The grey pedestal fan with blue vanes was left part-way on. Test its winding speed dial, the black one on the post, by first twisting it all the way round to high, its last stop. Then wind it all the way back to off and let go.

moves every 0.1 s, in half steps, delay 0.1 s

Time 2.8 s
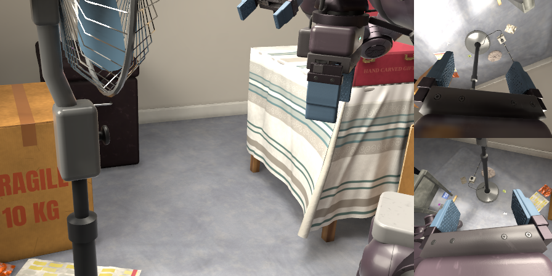C521 R530537534438552442429494570094e622556600 L542550407500600499458500409094e594502338

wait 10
L490508515498500506500
L477518532496500511500
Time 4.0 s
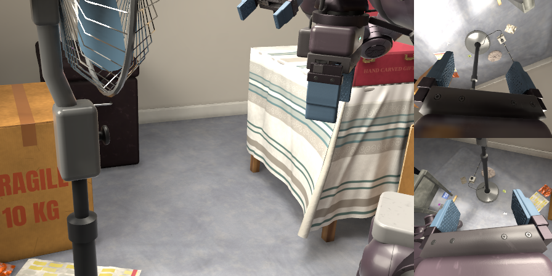C521 R530537534438552442429494570094e622556600 L542550407500600499458500409094e594502338

L462528552493500517500
L455532560493500519500
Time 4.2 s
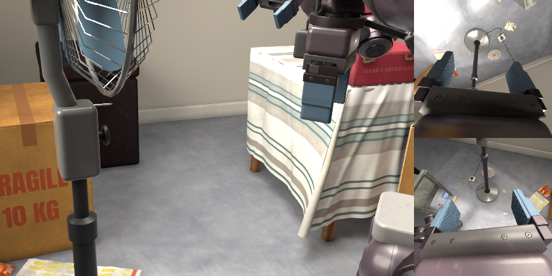C521 R531536534438552442429494570094e622556600 L541551409498600499458498409094e590502339

L455530560490500520500e388470533
L459528550491500518500e402482535
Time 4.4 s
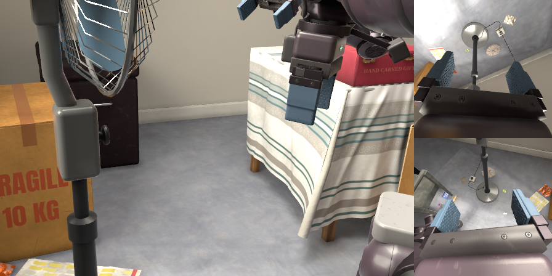C521 R530537534438552442429494570094e622556600 L536555416490599495459491409094e579500342

L463524545493500519500e428526534
L463526545493502519500e449580536
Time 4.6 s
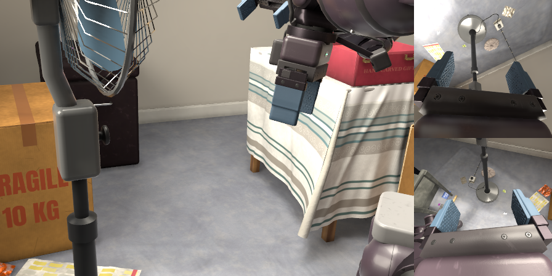C521 R530537534438552442429494570094e622556600 L531558421484598491460485410094e569497345

L455528553492502520500e451604547
L448532561490500524500
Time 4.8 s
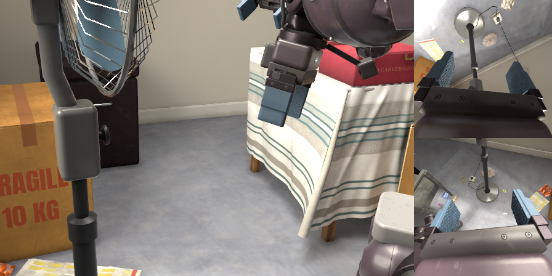C521 R530537534438552442429494570094e622557600 L528561426478597489460480410094e563504349

L441536569489500528500
L435540573487502533500
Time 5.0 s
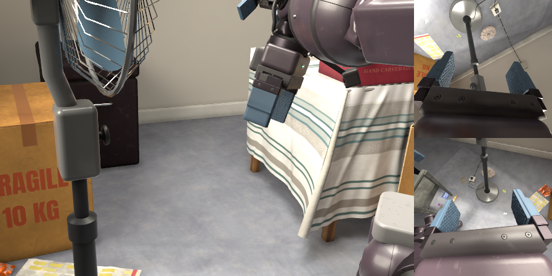C521 R530536534438552442429494570094e622556600 L522564432470594485462474411094e558515354

L428538575485502537500
L429536571485500539500
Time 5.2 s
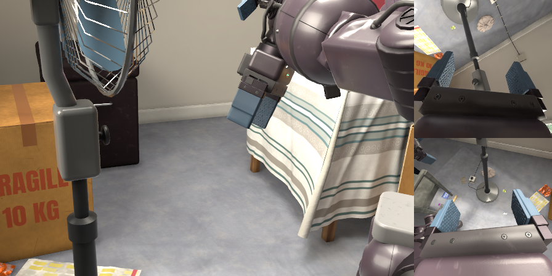C521 R530537534438552442429494570094e622556600 L516568439460590481465466413094e552525363

L431534565483500538500
L432532557483502538500
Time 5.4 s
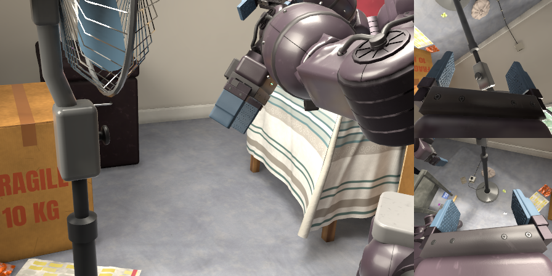C521 R530537534438552442429494570094e622556600 L510571445451584478468459414094e547533372

L433528549483502536468e465532566
L436524543485502537500e469524561
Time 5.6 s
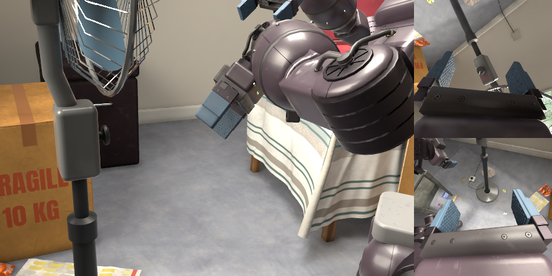C521 R530537534438552442429494570094e622556600 L502575452438573471476448418094e544539380

L438522538485500539500e474520556
L440518532485502539500
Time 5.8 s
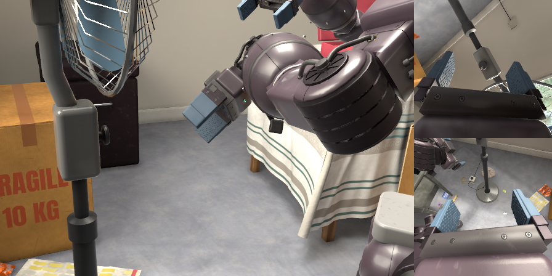C521 R530537534438552442429494570094e622557600 L495577457429563468483441421094e540541386

L443514525483502536500
L445512519483500536500
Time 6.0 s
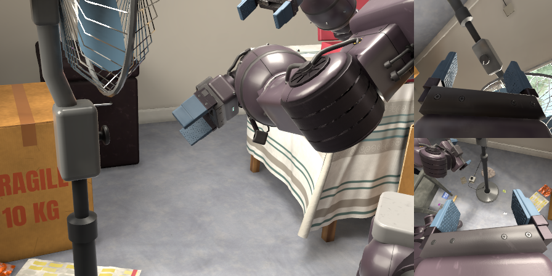C521 R530536534438552442429494570094e622556600 L489579461421551465491434425077e538543392

L447510514483500536500
L450506506483502536500
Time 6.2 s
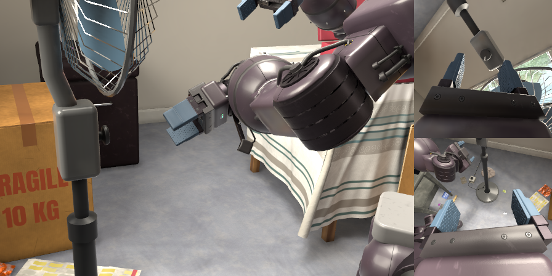C521 R530537534438552442429494570094e622556600 L484580463416538462500429429062e536544396

L453502499483502536500
L458500496487502533500
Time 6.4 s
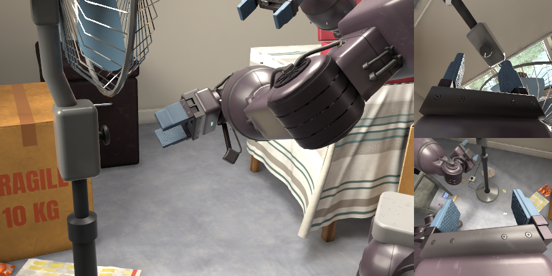C521 R530537534438552442429494570094e622556600 L478581464411525461509426434062e535545400

L467498496489500528500e488496519
L475496492492500520500
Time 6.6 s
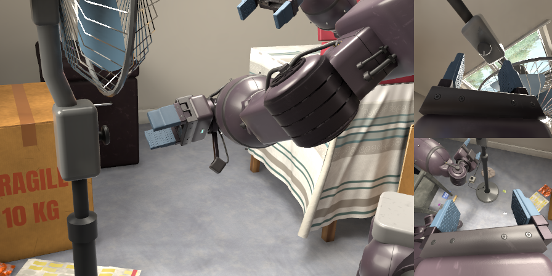C521 R530537534438552442429494570094e622556600 L474581463409511460518424438062e534546402

L485498494493500512500
hold
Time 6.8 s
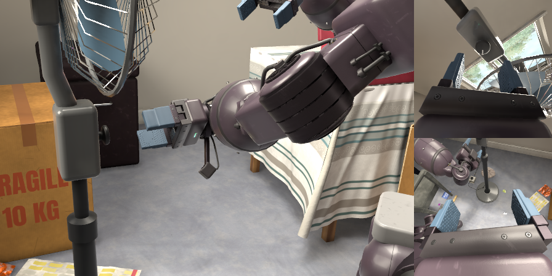C521 R530537534438552442429494570094e622556600 L471581463408503460524424440062e533545404

hold
hold
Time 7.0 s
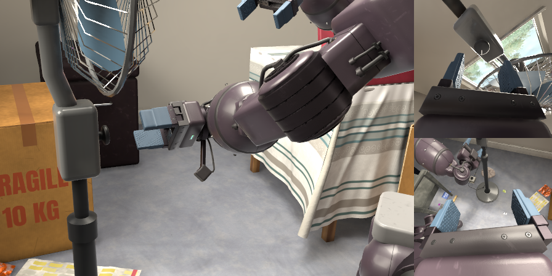C521 R530537534438552442429494570094e622556600 L471580462408500460526423441062e533545404

L483502493
L467502487
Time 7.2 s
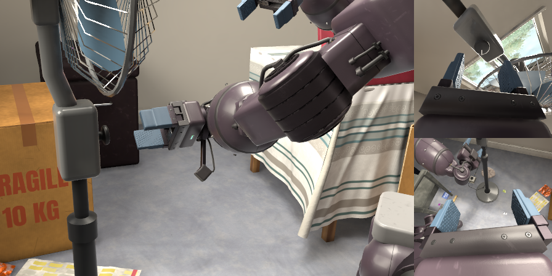C521 R530537534438552442429494570094e622556600 L471580462408500460525423441062e533545404

L450502480
L448502479
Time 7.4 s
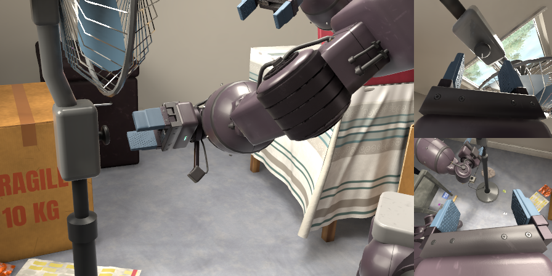C521 R530537534438552442429494570094e622556600 L466581461408500460526423441062e532544404

L450502480
L459502484
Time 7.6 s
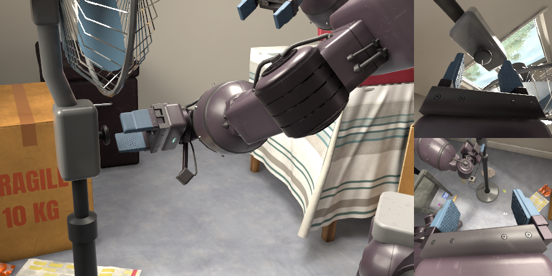C521 R530537534438552442429494570094e622556600 L461581459408500460526423441062e532543404

L470500488
L481500493
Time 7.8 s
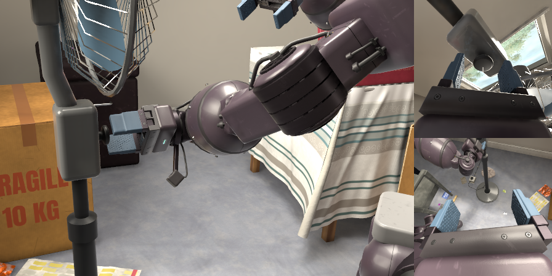C521 R530537534438552442429494570094e622556600 L457581457408500460526423441062e531543404

L491500496
hold
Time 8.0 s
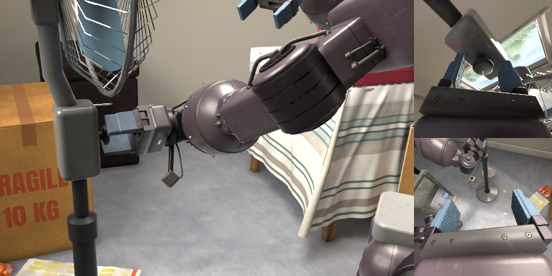C521 R530537534438552442429494570094e622556600 L456581456408500460526423441062e531542404

hold
L500500500500500500493
hold
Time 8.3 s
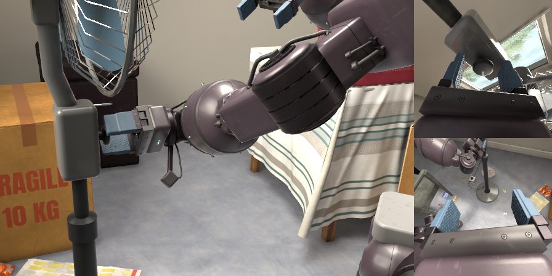C521 R530537534438552442429494570094e622556600 L455581456408500460525423441062e531542404

hold
L502500501500500500493
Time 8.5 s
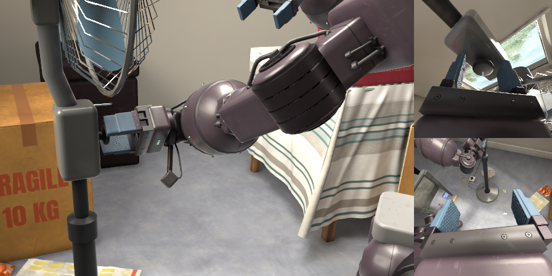C521 R530537534438552442429494570094e622556600 L455581456408500460525423441055e531542404

L502500501500500500493
L500500500500500500493
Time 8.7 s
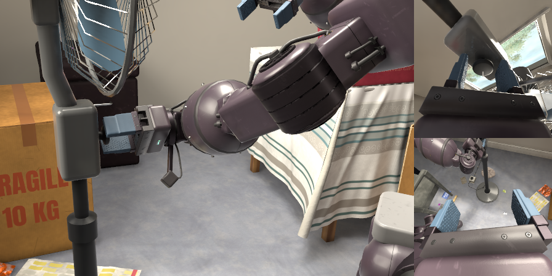C521 R530537534438552442429494570094e622556600 L455581456408500460525423441048e531542404

L500500500500500500493
L500500500500500500493
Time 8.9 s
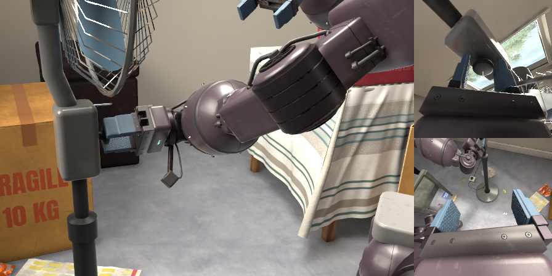C521 R530537534438552442429494570094e622556600 L455581456408500460525423441041e531542404

L500500500500500500493
L500500500500500500493
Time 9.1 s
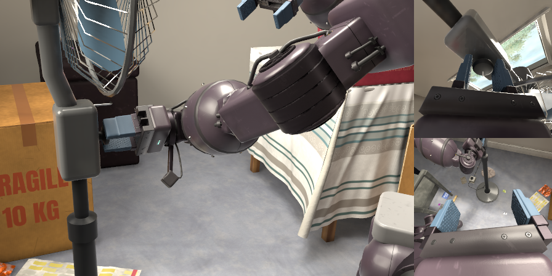C521 R530537534438552442429494570094e622556600 L455581456408500460526423441035e531542404

hold
hold
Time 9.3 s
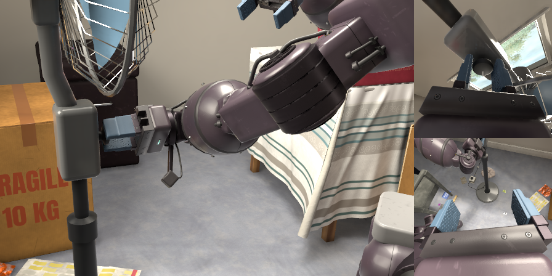C521 R530537534438552442429494570094e622556600 L455581456408500460526423441035e531542404

L500500500493500497493
L500500500476500490504
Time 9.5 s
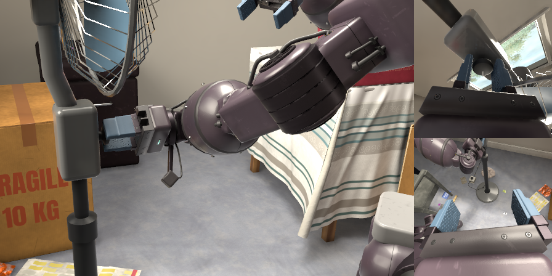C521 R530537534438552442429494570094e622556600 L455581456408500460526423441035e531542404

L500502500453500482500e483480504
L500502500431500473500
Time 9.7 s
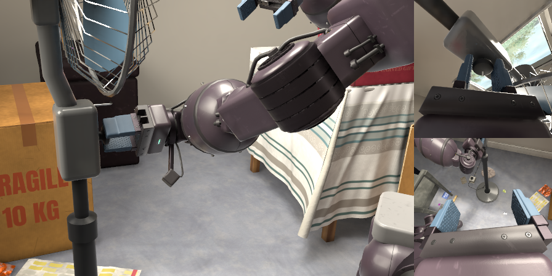C521 R530537534438552442429494570094e622556600 L455581456408500460522416450035e530542404

L500502500417500465500
L500502500413500464500
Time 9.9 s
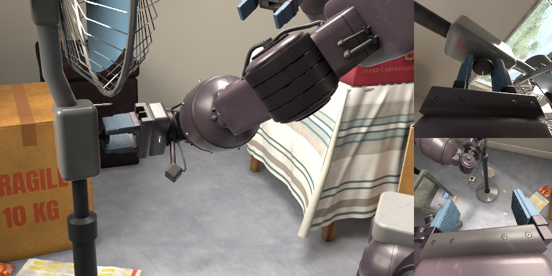C521 R530537534438552442429494570094e622557600 L455581456408500460512405472035e528539405

L500502500413500464500
L500504500413502464500e477468515
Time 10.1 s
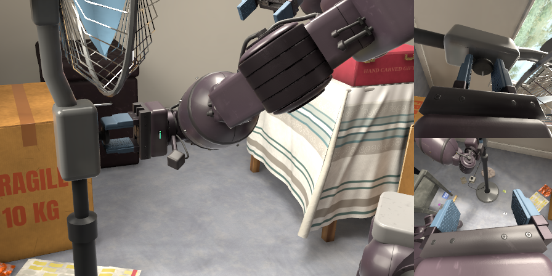C521 R530537534438552442429494570094e622557600 L455581456408501460499400502035e526536406

L500504500416502467500
L500504500426502471500
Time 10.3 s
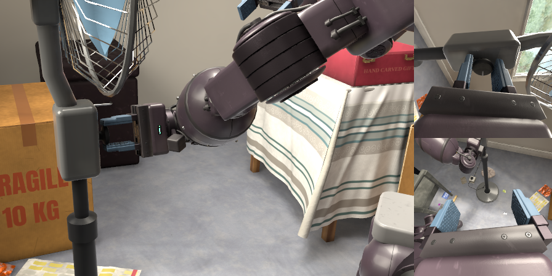C521 R530537534438552442429494570094e622557600 L455581456408501460489403523035e524533407

L501506498440500477500
L501506498458500481500
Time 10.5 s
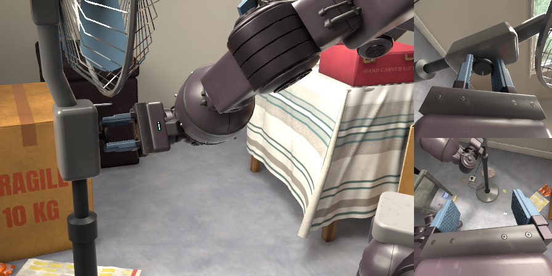C521 R531537534438552442429494570094e622556600 L455580456408500460477418552035e522530408

L501506498475500488500
hold
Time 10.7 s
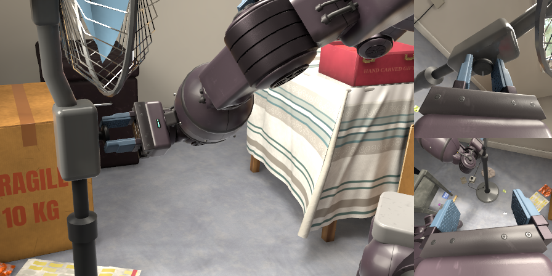C521 R531537534438552442429494570094e622556600 L455580456408500460474425560035e521529409

hold
hold
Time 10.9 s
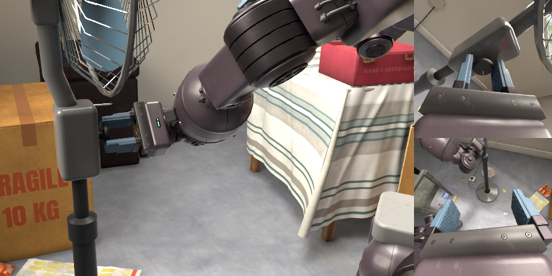C521 R530537534438552442429494570094e622556600 L455580456408500460473428563035e521529409

hold
L501506498515500506500
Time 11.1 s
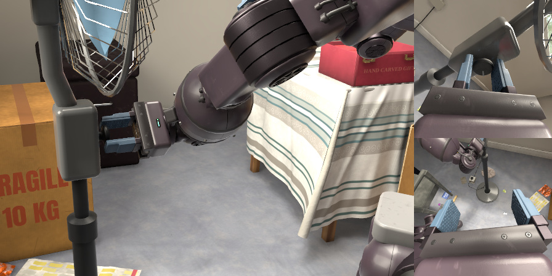C521 R530537534438552442429494570094e622556600 L455580456408500460473428563035e521529409

L501506498535500514500
L501506498561500524500e513518490
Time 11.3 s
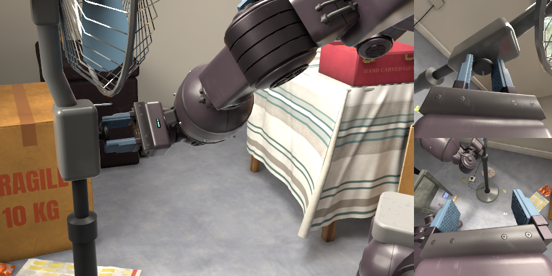C521 R531537534438552442429494570094e622556600 L455580456408499460475423559035e521529409

L501504498580500532500
L501504498589500535500
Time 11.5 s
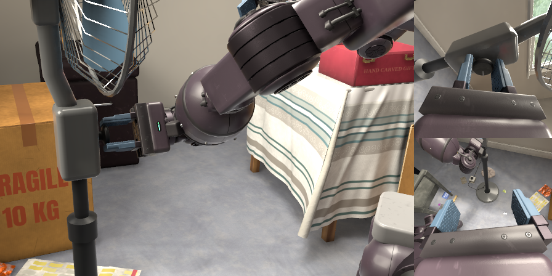C521 R530537534438552442429494570094e622556600 L455581456408499460483410541035e522531408

L501504498591500536500
L500504500591500536500
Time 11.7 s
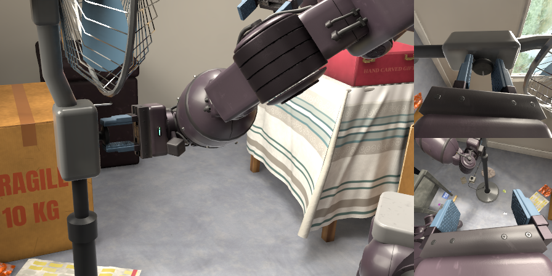C521 R530537534438552442429494570094e622556600 L455581456408499460496401512035e524534407

L500502500593500537500e523530492
L500502500593500537500
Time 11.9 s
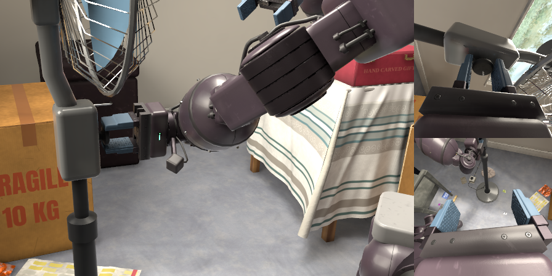C521 R530536534438552442429494570094e622556600 L455581456408499460509402482035e527537406

L500502500593500537500
L500502500591500536500
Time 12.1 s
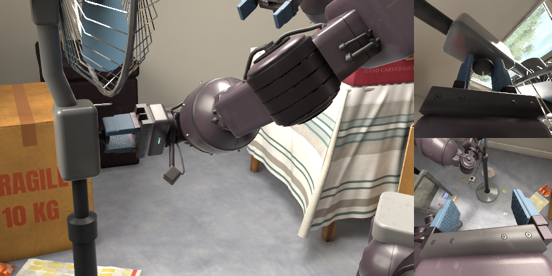C521 R530537534438552442429494570094e622556600 L455581456408499460522415452035e529540405

L500500500589502535500e522526494
L500500500580502532500
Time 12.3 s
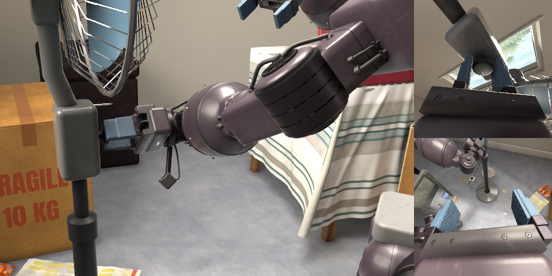C521 R530536534438552442429494570094e622556600 L455581456409499459532437429035e532544405

L500500500567502526500
L502500501550502520500
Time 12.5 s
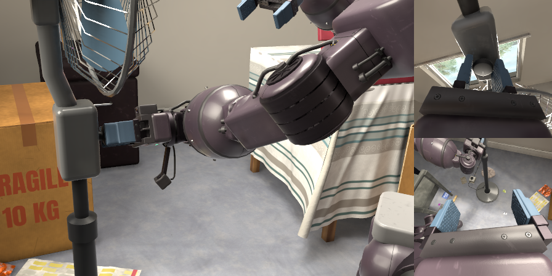C521 R530537534438552442429494570094e622556600 L455581456409500460538462415035e534546404

L502500501533502513500
L502500501517502507500
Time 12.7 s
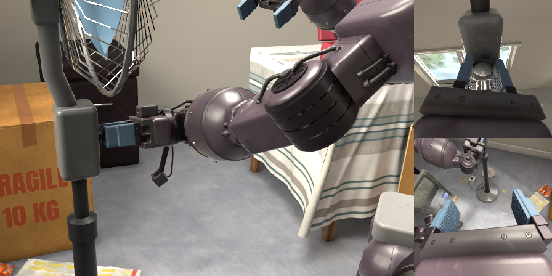C521 R530536534438552442429494570094e622556600 L455581456409500460539476411035e535548404

L501500498507500503500
hold
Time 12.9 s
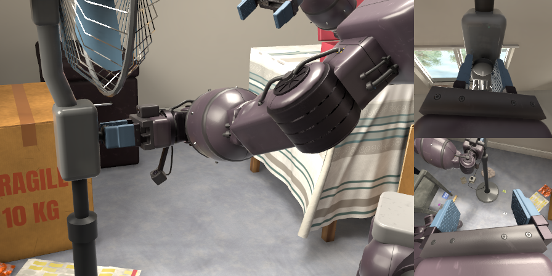C521 R530536534438552442429494570094e622556600 L455581456408500460539483410035e536549404

hold
hold
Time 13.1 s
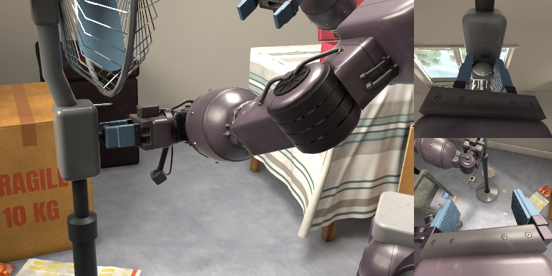C521 R530537534438552442429494570094e622556600 L455581456408500460539483410035e536549404

hold
hold
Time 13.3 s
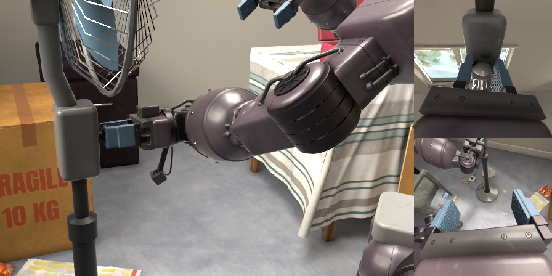C521 R530537534438552442429494570094e622556600 L455581456408500460539483410035e536549404

L501500498502500501520
hold
